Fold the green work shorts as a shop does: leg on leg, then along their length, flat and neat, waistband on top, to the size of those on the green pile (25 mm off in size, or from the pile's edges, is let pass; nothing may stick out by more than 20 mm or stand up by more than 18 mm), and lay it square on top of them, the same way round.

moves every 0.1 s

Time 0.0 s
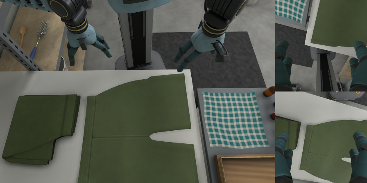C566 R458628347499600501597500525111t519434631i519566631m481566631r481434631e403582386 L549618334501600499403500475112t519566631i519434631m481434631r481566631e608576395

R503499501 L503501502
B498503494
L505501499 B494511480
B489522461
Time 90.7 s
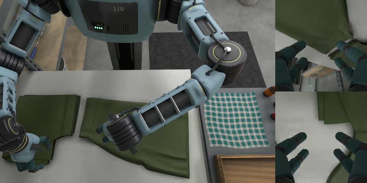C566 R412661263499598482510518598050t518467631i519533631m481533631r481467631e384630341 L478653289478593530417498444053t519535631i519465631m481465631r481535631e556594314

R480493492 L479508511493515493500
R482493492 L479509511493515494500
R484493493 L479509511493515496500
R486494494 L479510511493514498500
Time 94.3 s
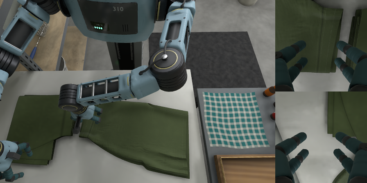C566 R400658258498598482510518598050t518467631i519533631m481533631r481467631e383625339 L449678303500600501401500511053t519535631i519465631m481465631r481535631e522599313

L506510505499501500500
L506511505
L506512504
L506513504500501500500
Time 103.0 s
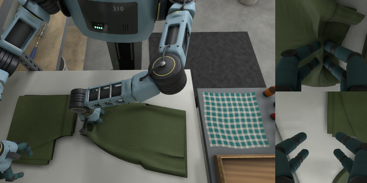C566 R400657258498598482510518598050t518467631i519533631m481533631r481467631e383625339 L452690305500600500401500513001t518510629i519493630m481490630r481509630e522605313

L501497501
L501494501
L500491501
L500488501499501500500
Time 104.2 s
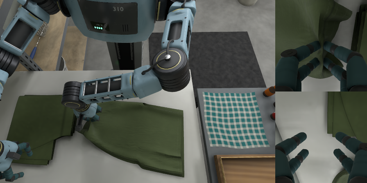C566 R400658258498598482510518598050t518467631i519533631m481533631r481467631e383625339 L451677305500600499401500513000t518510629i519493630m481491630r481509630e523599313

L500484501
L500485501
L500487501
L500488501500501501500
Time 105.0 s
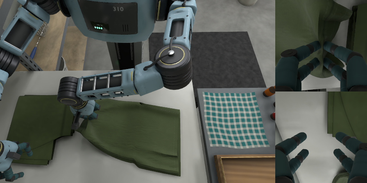C566 R400658258498598482510518598050t518467631i519533631m481533631r481467631e383625339 L451671305500600499401500514000t518510629i519493630m481491630r481509630e524596313

L501499501
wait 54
L499497501
L497494501
L495492501500499500500
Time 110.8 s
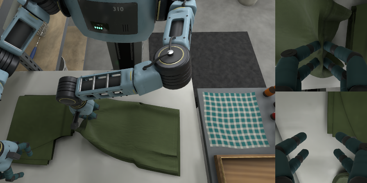C566 R400658258498598482510518598050t518467631i519533631m481533631r481467631e383625339 L450670305500600499401500514000t518510629i519493630m481491630r481509630e524595313

L494490501
L493489501
L492489501500499501500
L492488501
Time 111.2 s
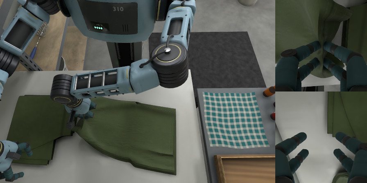C566 R400658258498598482510518598050t518467631i519533631m481533631r481467631e383625339 L447667305500600500401500513000t518510629i519493630m481491630r481509630e522594314

L492487501500498500500
L491486501
L490486501
L490486501500499500500
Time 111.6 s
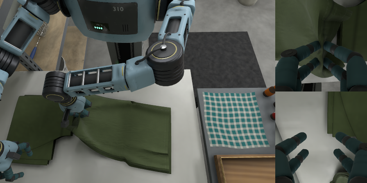C566 R400658258498598482510518598050t518467631i519533631m481533631r481467631e383625339 L444662305500600500401500511000t518510629i519493630m481491630r481509630e519593315

L490486501500498501500
L490486501
L491485501500498501500
L490485501
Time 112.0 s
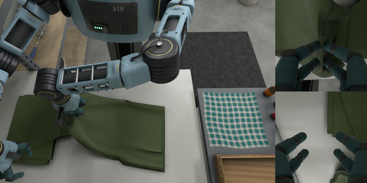C566 R400658258498598482510518598050t518467631i519533631m481533631r481467631e383625339 L440658305500600500400500509000t518510629i519493630m481491630r481509630e516592316

L490485501500498500500
L490486501
L491486502500498500500
L491486501
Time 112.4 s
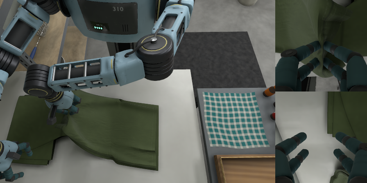C566 R400658258498598482510518598050t518467631i519533631m481533631r481467631e383625339 L437654305500600500400500507000t518510629i519493630m481491630r481509630e512591317

L491486501
L491487501500499500500
L492488501500498500500
L492488502
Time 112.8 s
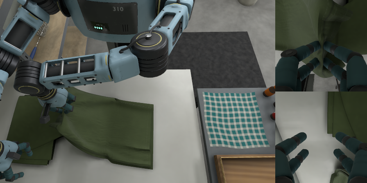C566 R400658258498598482510518598050t518467631i519533631m481533631r481467631e383625339 L433649305500600501400500505000t518510629i519493630m481491630r481509630e509589319

L493488501499498501500
L493489501
L494490501
L494490501500499500500
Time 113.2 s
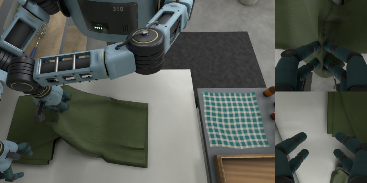C566 R400658258498598482510518598050t518467631i519533631m481533631r481467631e383625339 L431646305499600500400499504000t518510629i519493630m481491630r481509630e507588321

L495491502500499500500
L496492501500498500500
L496493501
L497493501
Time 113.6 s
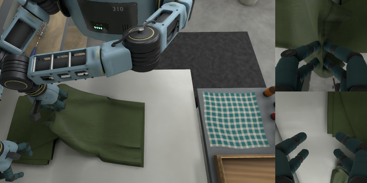C566 R400658258498598482510518598050t518467631i519533631m481533631r481467631e383625339 L429644305500600500400500502000t518510629i519493630m481491630r481509630e504588322

L497494502
hold
L500497501
hold
hold
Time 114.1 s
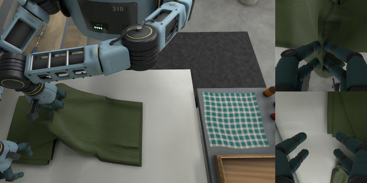C566 R400658258498598482510518598050t518467631i519533631m481533631r481467631e383625339 L428642305500600500400500502000t518510629i519493630m481491630r481509630e503588323

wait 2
L505498502
L509497502
L513495502500500501500
L515494502
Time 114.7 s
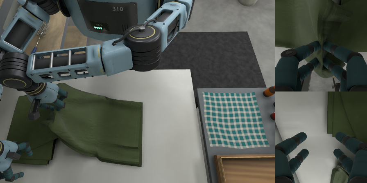C566 R400658258498598482510518598050t518467631i519533631m481533631r481467631e383625339 L430642306499600500400499502000t518510629i519493630m481491630r481509630e505587322

L516494502500500501500
L517495502500500501500
L518495502500500502500
L519495502
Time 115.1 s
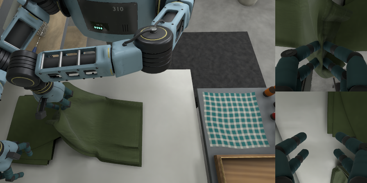C566 R400658258498598482510518598050t518467631i519533631m481533631r481467631e383625339 L435640306498600500400498502000t518510629i519493630m481491630r481509630e512585319

L520495502
L521496502500501501500
L522497502500501502500
L523498502500501503500
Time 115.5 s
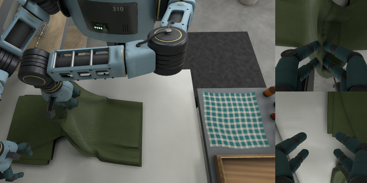C566 R400658258498598482510518598050t518467631i519533631m481533631r481467631e383625339 L441639306496600500400496503000t518510629i519493630m481491630r481509630e520584317

L524499502500500504500
L525499502500500505500
L526500502501500505500
L526500502501500506500e535500499
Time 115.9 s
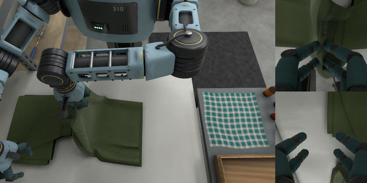C566 R400658258498598482510518598050t518467631i519533631m481533631r481467631e383625339 L449639306490600500401490503000t518510629i519493630m481491630r481509630e531584315

L527501502501500506500
L527502502500500507500
L527502502500500507500
L527503502500500508500
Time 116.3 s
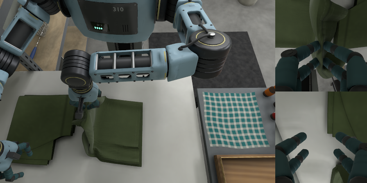C566 R400658258498598482510518598050t518467631i519533631m481533631r481467631e383625339 L458640306483598500402483503000t518510629i519493630m481491630r481509630e543584315

L526505502500500509500
L525508502500500510500
L525512502500500511500
L524515501500500511500
